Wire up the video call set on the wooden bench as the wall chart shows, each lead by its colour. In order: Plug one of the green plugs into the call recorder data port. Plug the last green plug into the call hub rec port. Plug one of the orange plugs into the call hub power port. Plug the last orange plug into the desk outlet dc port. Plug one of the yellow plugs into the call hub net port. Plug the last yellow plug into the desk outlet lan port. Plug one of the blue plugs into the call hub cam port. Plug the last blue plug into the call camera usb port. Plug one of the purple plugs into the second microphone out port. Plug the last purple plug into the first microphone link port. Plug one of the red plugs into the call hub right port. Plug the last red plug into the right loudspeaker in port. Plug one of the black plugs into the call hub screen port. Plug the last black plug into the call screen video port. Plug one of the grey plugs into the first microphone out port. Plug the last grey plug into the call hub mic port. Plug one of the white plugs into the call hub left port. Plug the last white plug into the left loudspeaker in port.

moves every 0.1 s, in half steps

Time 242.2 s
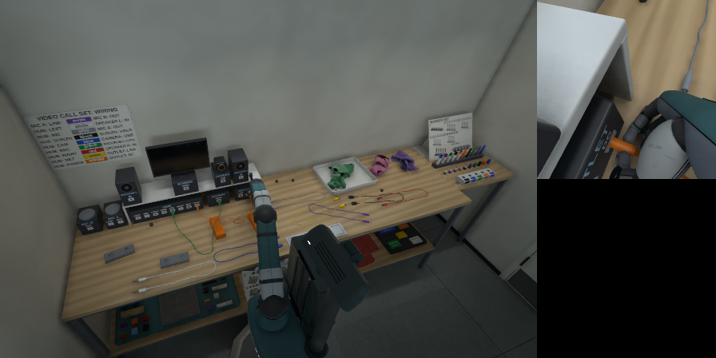C541 R481811569435569533576557530006t516532607i518559608m507545562e503730457

R506490487t501493500m500498507
R509480476500502500500t501497499i499506500m500499508
R511470468m500500506
R513466464i500499500m500500505
R515458455t501501500
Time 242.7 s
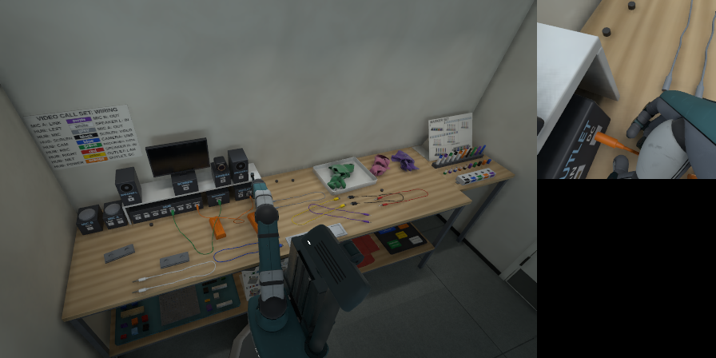C541 R484806562436568534577557529015t516526606i517568608m507543572e505723451

R517452449498502500500
R515456453
R513468464
R507482481
hold
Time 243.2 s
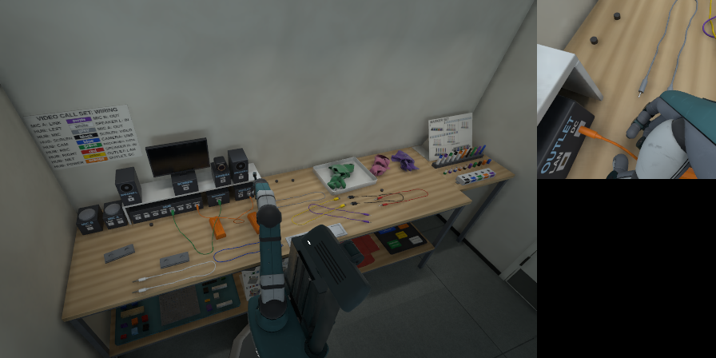C541 R487796552436569535577557528014t517526606i517568608m507543574e507713440

R500500500500500500500
hold
hold
hold
Rt500498504i499504506
Rt501488514i498515515
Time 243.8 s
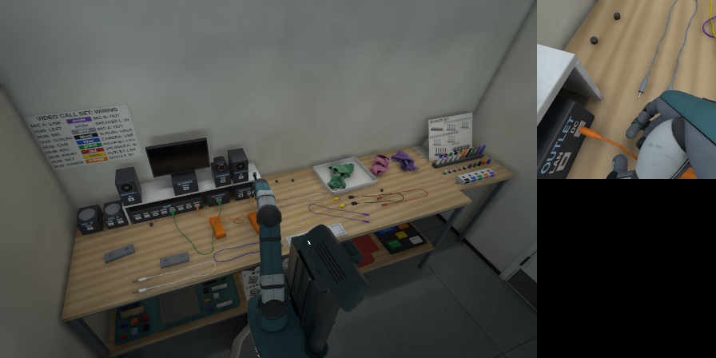C541 R487796552436569535577557528015t517526607i517569610m507543574e507713440

Rt501475517i498529516
Rt500469512i500531508
Rt499475504
Rt498486499i501508498
Rt498493498
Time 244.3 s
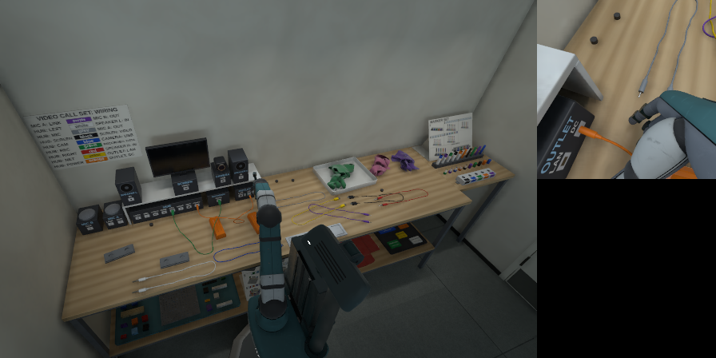C541 R487797552436569535577557528069t517490624i516605624m507543574e507713440

Rt498497499
hold
hold
R480494477505480491500t500505501i500497501
R460486451509458482500t500512501i499481502
R448480437514444476500t500513501
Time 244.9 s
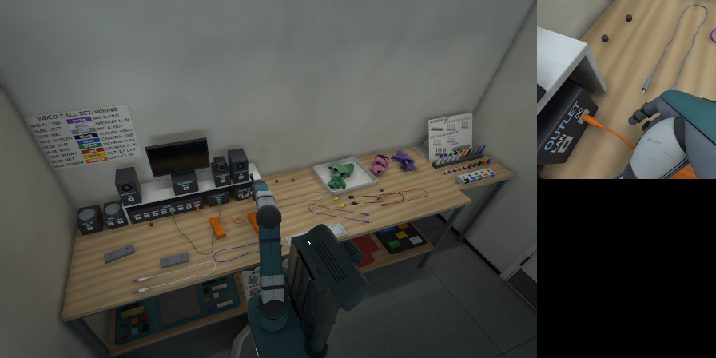C541 R483795547436572528575551541063t515493624i515599625m507543574e506710436

R445482433516440473500t500513500i500486500
R441482432516438473500t500512500i500489500
R439480430516438471500t500513500i500488500
R437482431518438471500t500513500i500488500
R437482433518438471500t500511500i500489500
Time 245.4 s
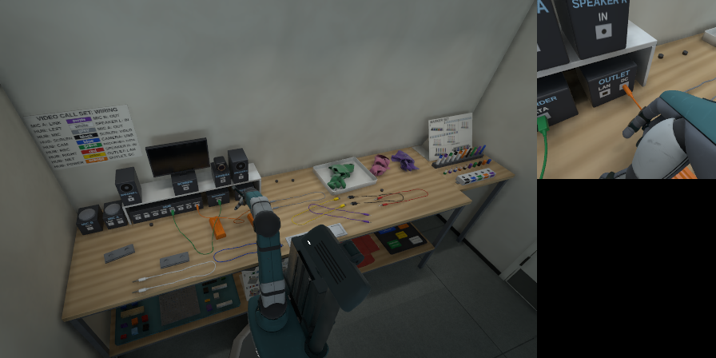C541 R469791528447584506549525584031t515513624i515576625m507543574e504702422

R437482433518440471500t500510500i500495500
R437482431520440473500t500501500i500499500
R437482431522440472500t500505499i501491498m500500499
R437484431522442472500t500503500i500498500m499500500
R442486436520446475500t500504500
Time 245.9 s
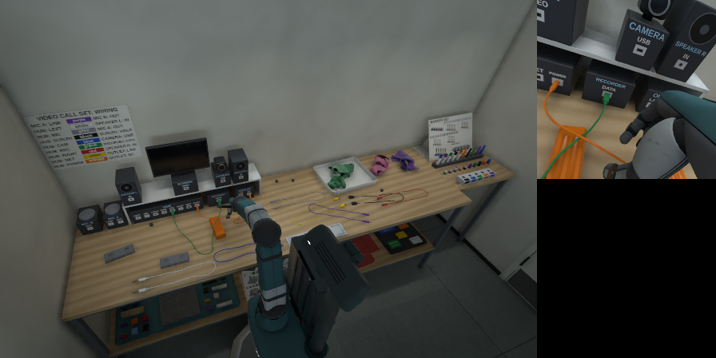C541 R455787510470595501499499600017t515523624i516566625m506543573e504698408

R449486443517454477500t501507499i501495499
R466492465510472486500t501517496i502483495m500500497
Rt499500500i500502500m500500501
Rt499495501i499508502
hold
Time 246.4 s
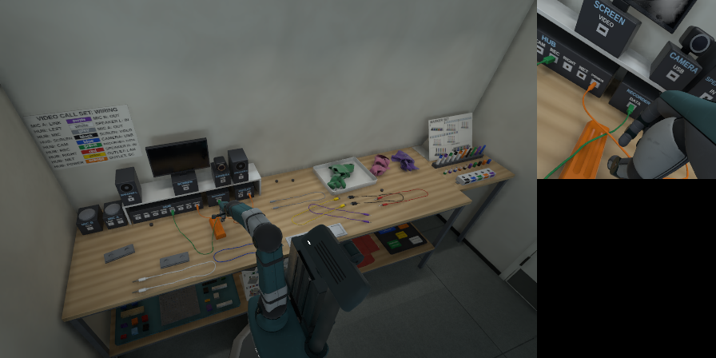C541 R449785503480598503477492597010t515529623i516565624m506543574e505697403

R498498498500500500500t500496501
hold
B497500500
B489500500
B477500500
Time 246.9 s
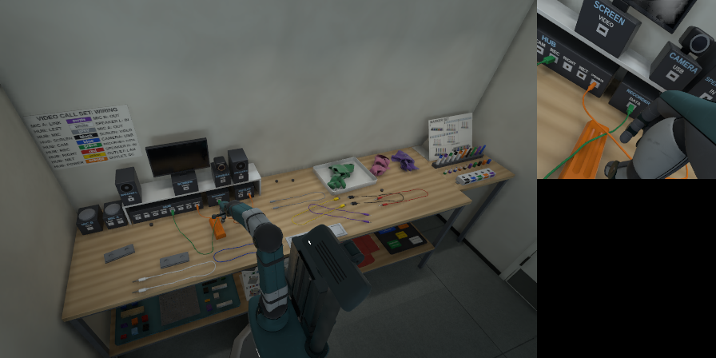C541 R450785503480598503477492597016t515525624i516568625m506543575e506697404

B464500499
B453500499
B445500499
B439500499
B435500499
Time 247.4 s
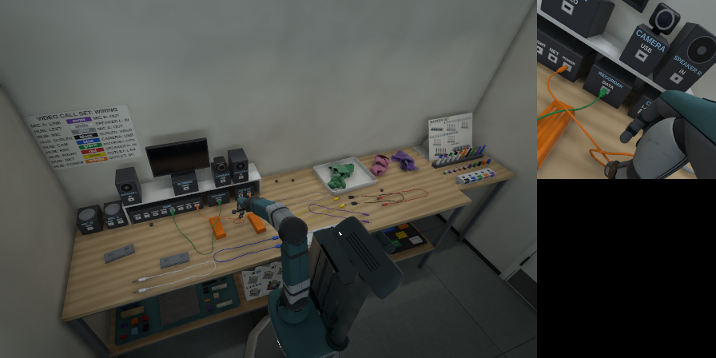C541 R474785511480598503477492597016t515525624i516568625m506543575e530697412

B434500499
R500500500 B435500499
B439500499
B445500499
B454500499
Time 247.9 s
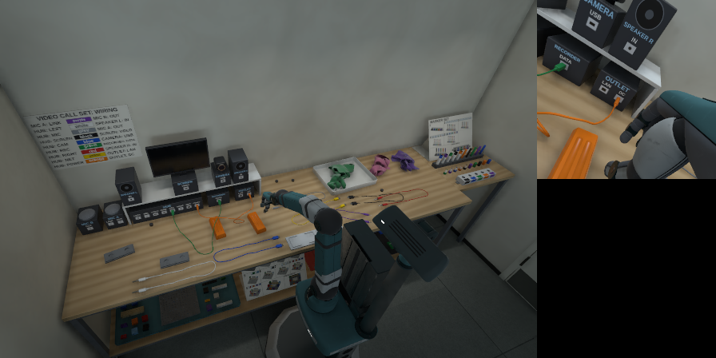C541 R506785523479598503477492597016t515525624i516568625m506543575e562697423

B465500499
B477500500
B489500500
B497500497
B500500490
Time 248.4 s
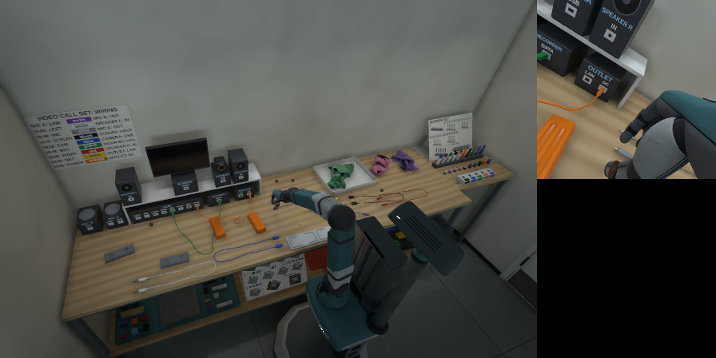C541 R517785526480598503478492597016t515525624i516568625m506543575e572697427

B501500482
B501500473
R500500502 B500500465
B500500457
B500500449
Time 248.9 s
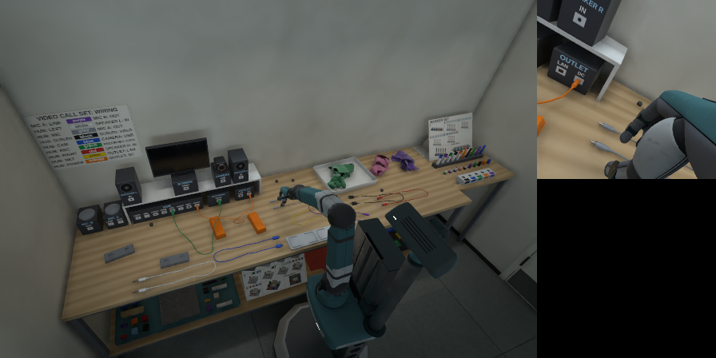C541 R529785534480598506488492599016t515525624i516568625m506543575e573697429

R500500500 B500500443
B500500437
R502500500 B500500431
B500500426
B500500423
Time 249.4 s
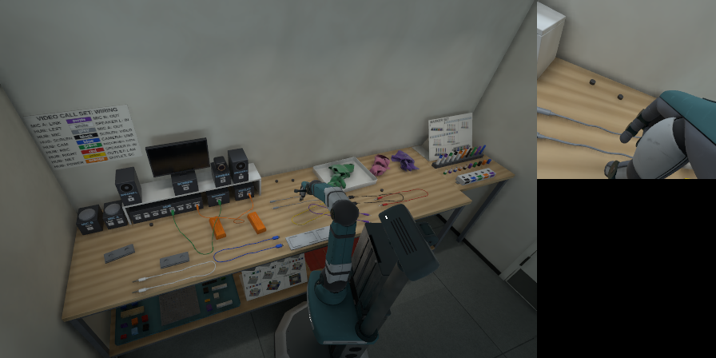C541 R559785546482598510512492599016t515525624i516568625m506543575e577697434

B500500420
B500500417
R502500500 B500500415
B500500415
B500500415
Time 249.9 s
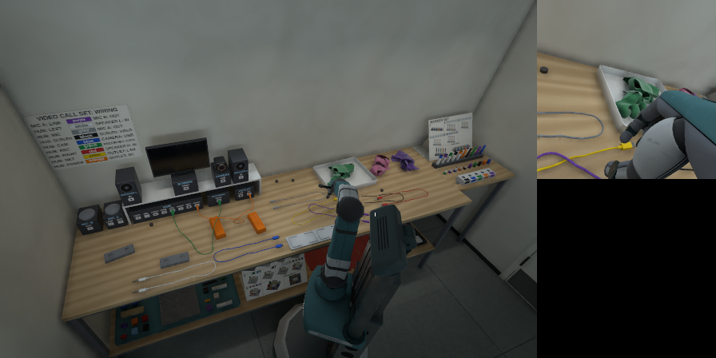C541 R596785550486598515539492592016t515525624i516568625m506543575e583697438

B500500417
B500500418
B500500421
B500500425
B500500430
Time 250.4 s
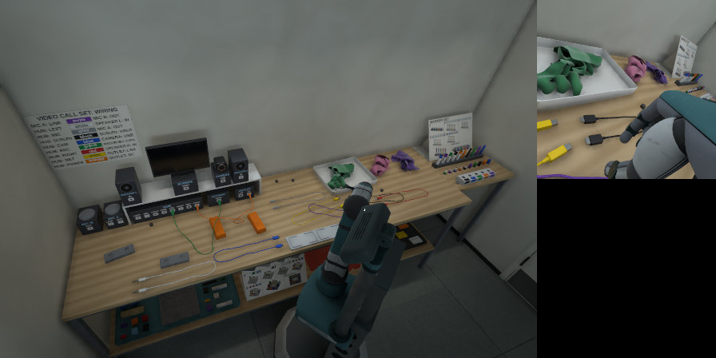C541 R639785543491598518566492575016t515525624i516568625m506543575e589697440

B500500435
R500500500 B500500441
B500500447
B500500454
R500500500 B500500462
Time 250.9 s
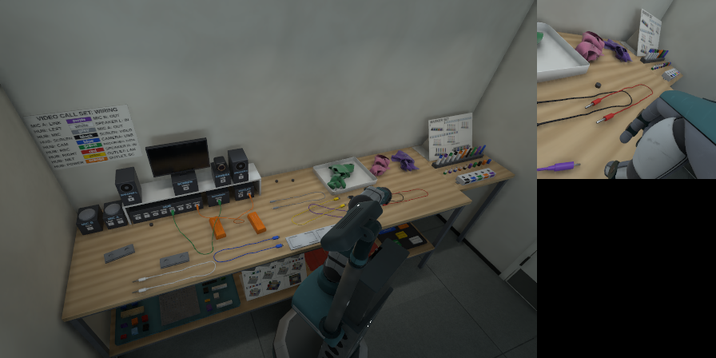C541 R664785530495598520580492559016t515525624i516568625m506543575e595697440

B500500470
B500500479
R498500500 B500500487
hold
hold
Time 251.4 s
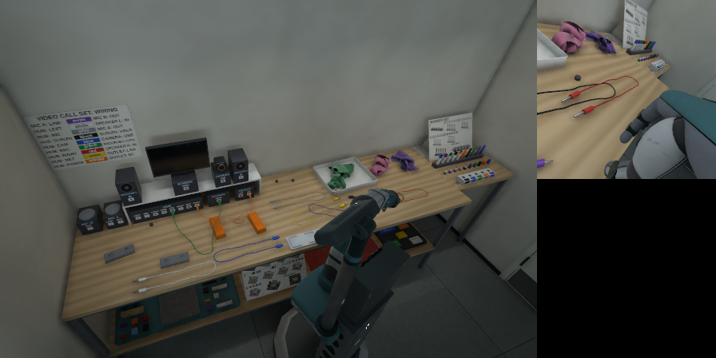C541 R672785525496598520584492553016t515525624i516568625m506543575e596697440

hold
R479504511495484491500 B500500500
R455508523491468481500
R438510534488456474500
R431512537487450470500
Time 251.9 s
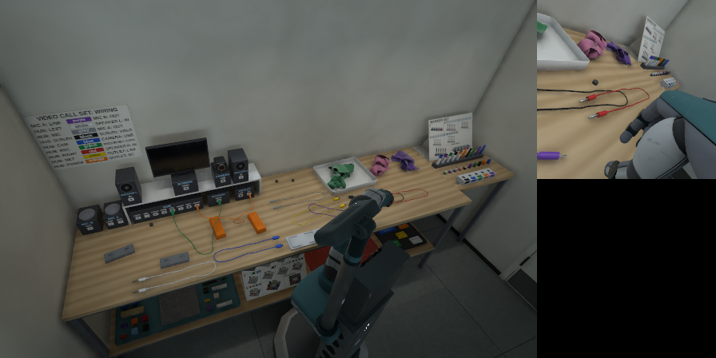C541 R665787529505599515571486569016t515525624i516568625m506543575e594696440

R427514539487448468500
R423514540487448468500
R421514538487448468500
R421514538489448465500
R423514538491448465500
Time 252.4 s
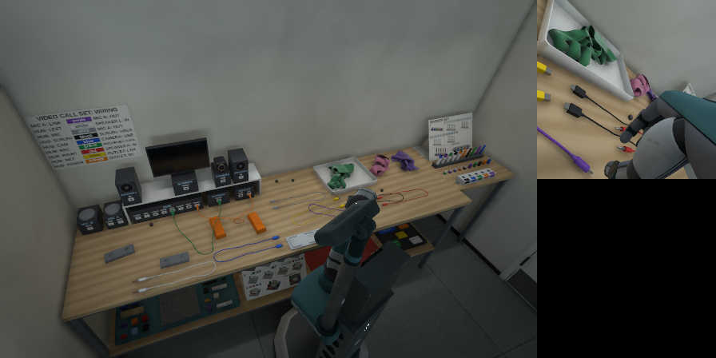C541 R649790537527596511530481594016t515525624i516568625m506543575e591696440

R421516536493450465500
R421518536494450462500
R421520536494450460500
R421520536496450460500
R420522534498452460500
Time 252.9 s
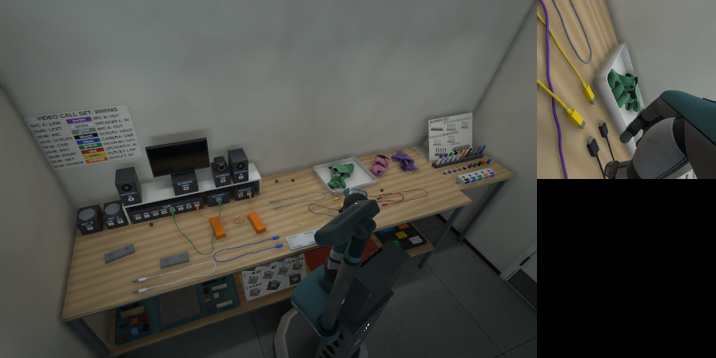C541 R629794547553581525474487596016t515525624i516568625m506543575e589697443

R420526532498452460500
R426530532498456462500
R449536522500470474500
R471540510500484488500
R486526504501494496500
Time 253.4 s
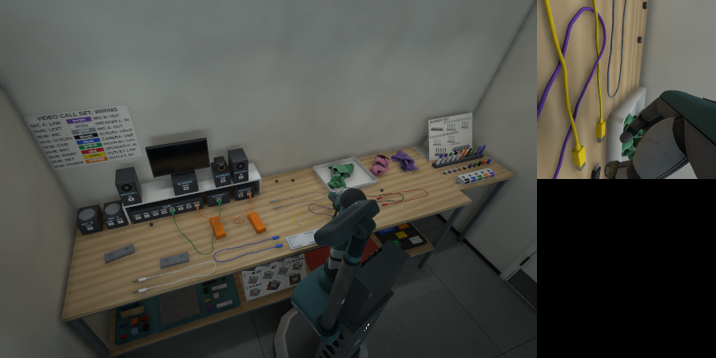C541 R615802554563565543444500583016t515525624i516568625m506543575e589699452

hold
hold
hold
R515516508500504502500
R531530516500506502500
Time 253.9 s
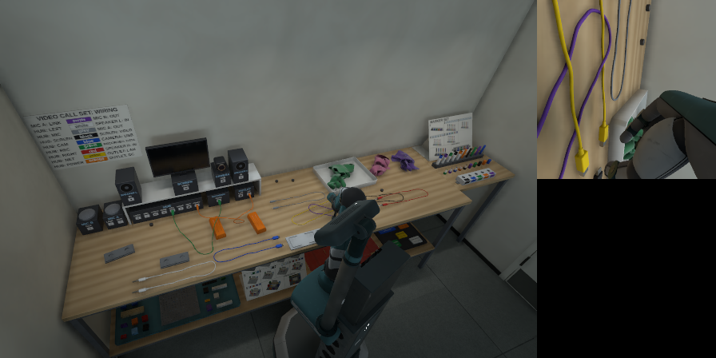C541 R615804555563564543444500583016t515525624i516568625m506543575e589699455

R537540519498508500500
R532538513500506500500
R522532509500504500500
R513528504
R506526501
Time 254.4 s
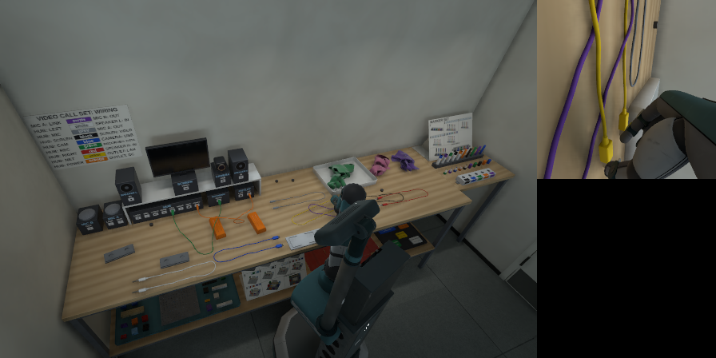C541 R622813558565565540448500585016t515525624i516568625m506543575e593704465

R502522500
R500514500
hold
R500500500
hold
Rt500506500i499495500
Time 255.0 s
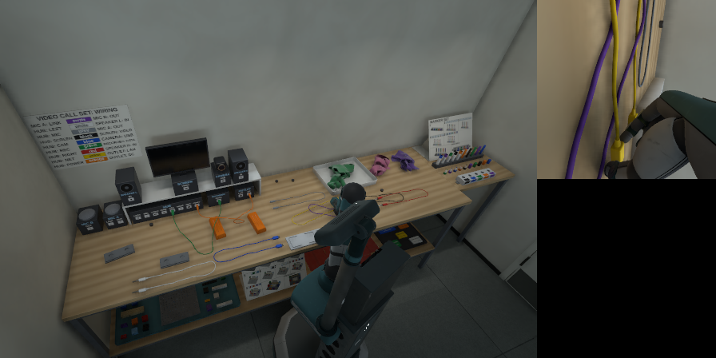C541 R622817558565565540448500585016t515525624i516568625m506543575e594705468

R500502500
Ri500495500
Rt501504500i501494500
Rt501504500i501494500
Rt501504500i501493500
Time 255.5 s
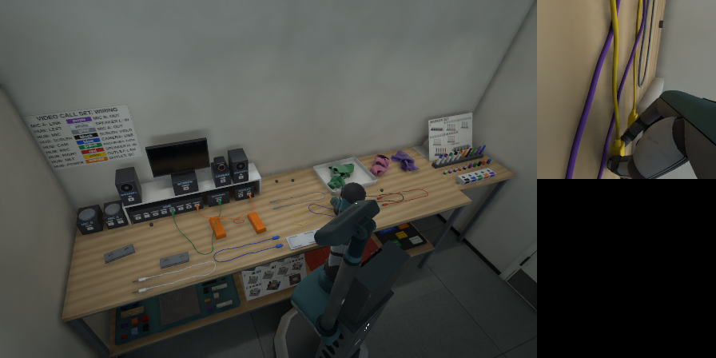C541 R622817558565564540448500585006t515532624i515562626m506543575e594705468

Rt500505500i501493500
Rt500501500i500496499
Rt500507498i501491497m500500498
Rt501513495i502486494m500500497
Rt502516494i503483493
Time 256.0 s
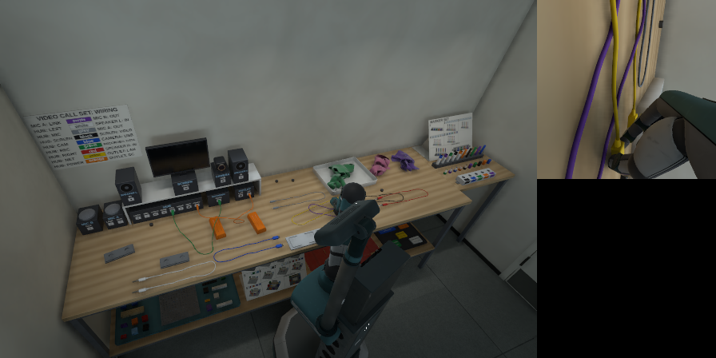C541 R622817558565564540448500585002t515534624i516559626m506543573e594705468

Ri503484494m500500497
Rt502516495i503483494m500500497
Rm500500497
Rm500500497
hold
Rm500500497
hold
Rm500500497
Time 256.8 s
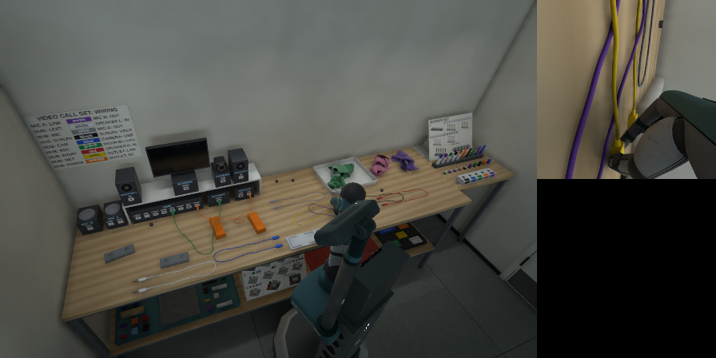C541 R622817558565564540448500585002t515534624i516558626m506544566e594705468

R500498500
R500480500m500500497
R500460500t502514496i503486495m500501498
R502452500t501509498i501491497
R502458500t501508498i500492498
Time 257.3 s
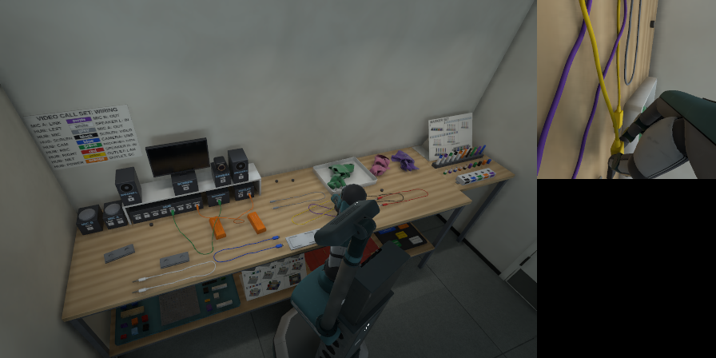C541 R622809558565565540448500585003t515533625i516558626m506545563e593703462

R500474500
R500490500
hold
hold
R487468506500498500500
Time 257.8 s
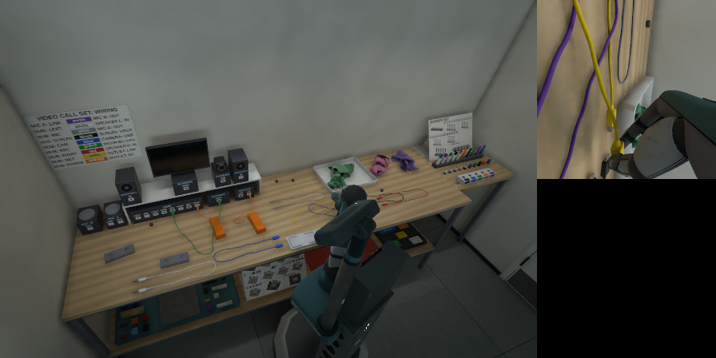C541 R622807558565565540448500585003t515533625i516559626m506545563e592702460

R472436514500494500500
R460412518502492500500t502510497i502490496
R457406521502490500500t502509498i502491497
R455402521500490500500
R453400521500490500500t501509497
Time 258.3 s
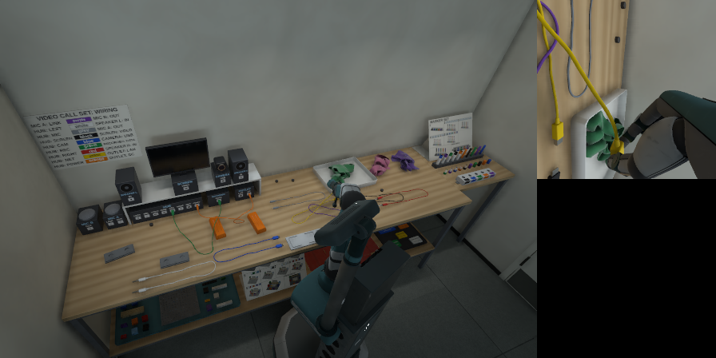C541 R612785563562564545441500581003t516533625i516559626m506545563e587697446

R449402522502488500500
R444406521502488500500
R434412518502486500500
R423420516502484500500
R411434512500482500500
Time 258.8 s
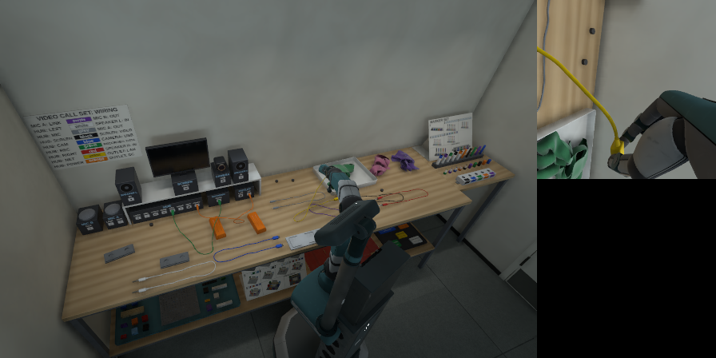C541 R594759568556563554431499572003t515534624i516559626m506545563e585696438

R402448507500480500500t501510497i501489496
R393464502502478500500t501512497i501488496
R389478499502478502500t502514496i502486495
R386492497502478502500t502516495i502485495
R386498495502476500500t502517494i503483494
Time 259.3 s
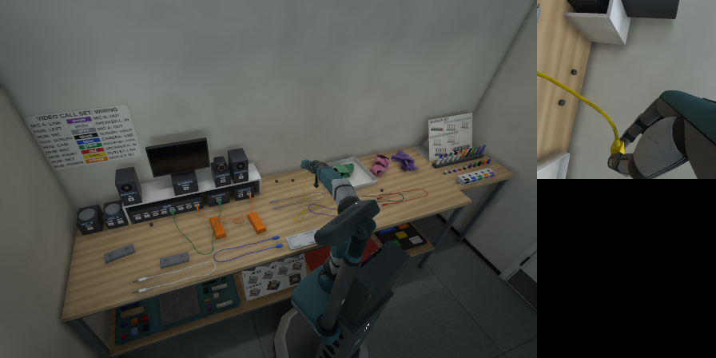C541 R569752569545563564419498559003t515534624i516558626m506545563e583695436

R384502493500476500500t502518494i503482493
R381502492500478502500
R384502493502478502500
R384502493502478502500
R383502491500478500500
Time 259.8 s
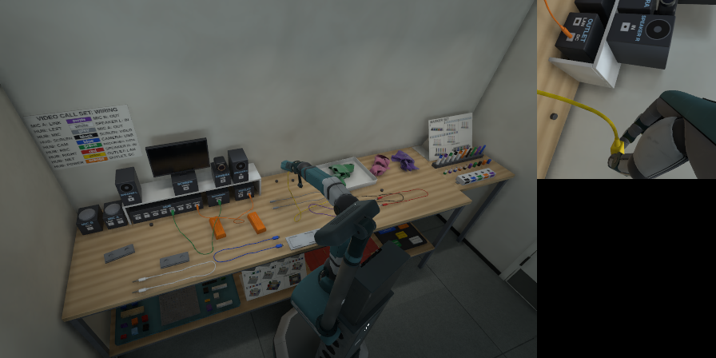C541 R537752567530562573408498539003t515534624i516558626m506545563e580696439

R383504489500478500500
R384502485502478502500
R384502483502480502500
R386502479502480502500
R385502477502480502500
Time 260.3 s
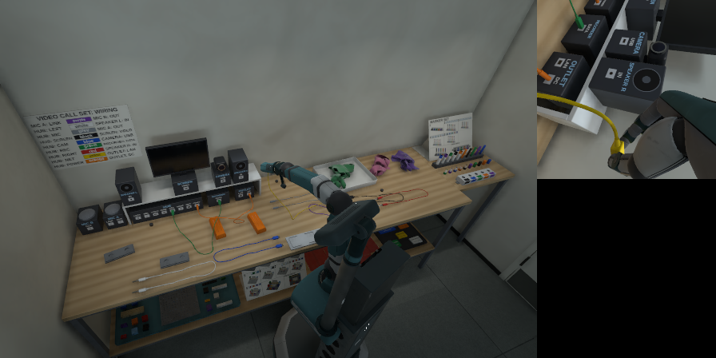C541 R507752564515561578402497522003t515534624i516558626m506545563e574697445

R386502471502480502500
R388502468500480500500
R389502464500480500500
R389502462502480502500
R391502462502482502500
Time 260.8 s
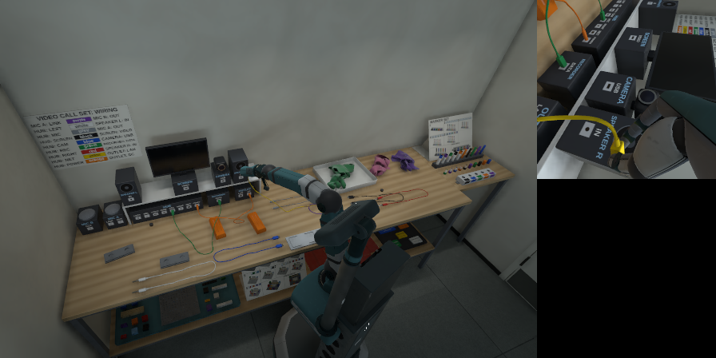C541 R481752557503560580400497506003t515534624i516558626m506545563e565700450

R391500460500482502500
R393500460500482502500
R393502460502482502500
R395508459502484502500
R395518459502484502500
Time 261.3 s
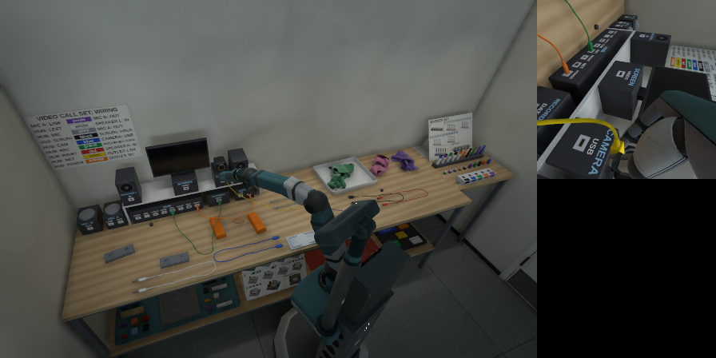C541 R453753547490560580401496490003t515534624i516558626m506545563e553705454

R399530459502484502500
R403540458500486502500
R409554459500486502500
R415566460502488502500
R426576463502488502500
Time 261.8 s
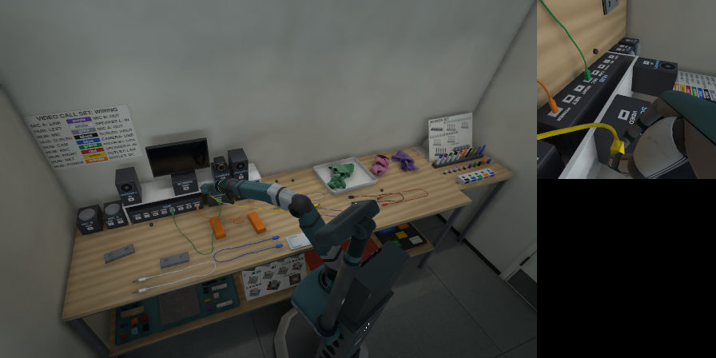C541 R426767536479559578403496477003t515534624i516558626m506545563e539714458

R434584464500490502500
R440590465500492502500
R445592468500492502500t503516495i503485494
R445592470502492502500t502511497i502490497m500500499
R443592474502492500500t501509498i501492498
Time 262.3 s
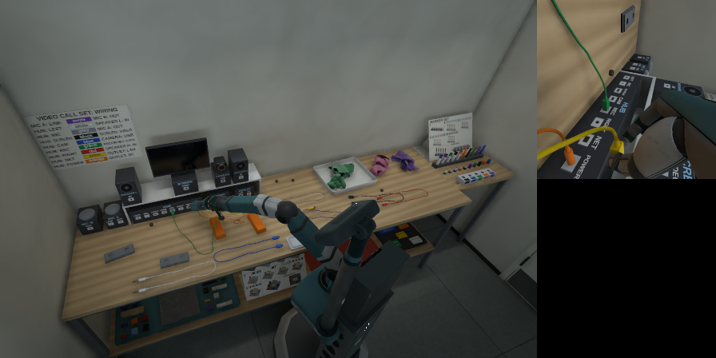C541 R412788529473558577405495470003t515534624i516558626m506545563e526726460

R443594482500494500500t502510497i501491497
R445590496500496502500t502509497i501491497
R458564518500500502500t502511497i502490497
R473536534t502513496i502488496
R488512526500502500500t502515495i502487495
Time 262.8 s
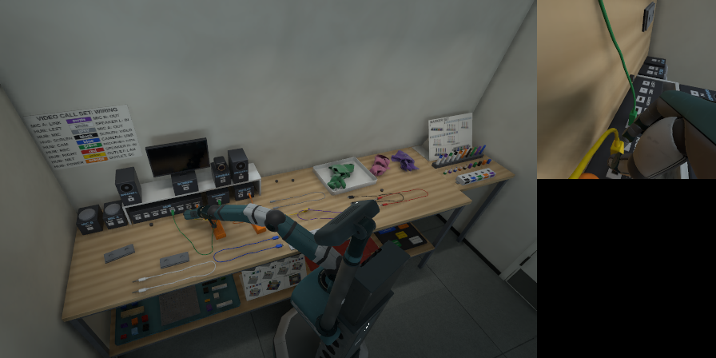C541 R400807531471558576405495468003t516534624i516558626m506545562e515745464

R495504509t502516495i502485495
Rt502514495i502487495
Rt501509497i500492497
hold
hold
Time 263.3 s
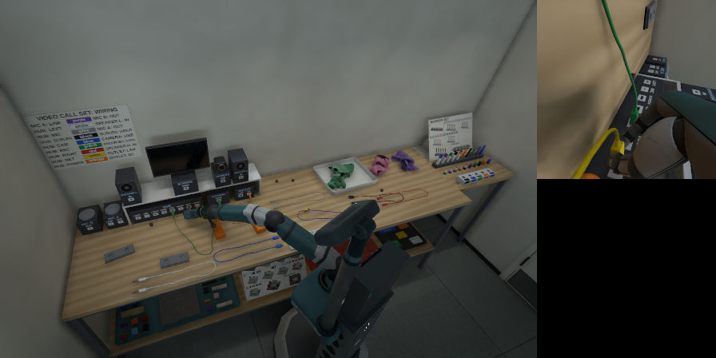C541 R399808532472558576405495468003t515533624i516558626m506545562e515747465

Ri501492498m500500501
hold
hold
hold
hold
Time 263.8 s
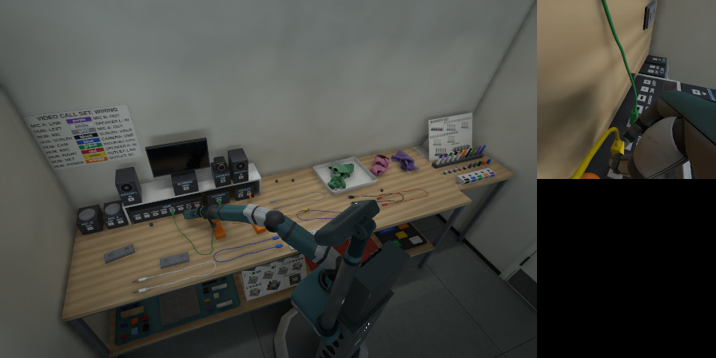C541 R399808532472558576405495468003t515534624i516559626m506545563e515747465

hold
hold
R501500504502500500500
R499500506502498498500
R497500507503498495500
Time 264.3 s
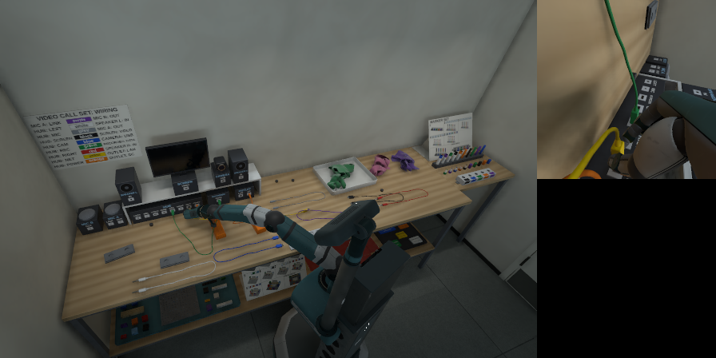C541 R399808533472558577405497468003t515534624i516559626m506545563e515747465

R495500507
R497498509502500498500
R497500509
R497500509
R497500509
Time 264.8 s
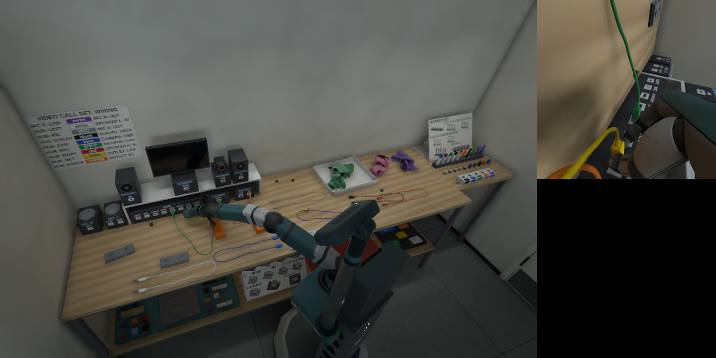C541 R398808534473557577405499467003t515534624i516559626m506545563e514750466

R499498506
R499498506
R499500508
R499500508i501490497
Rt501511497i502488496
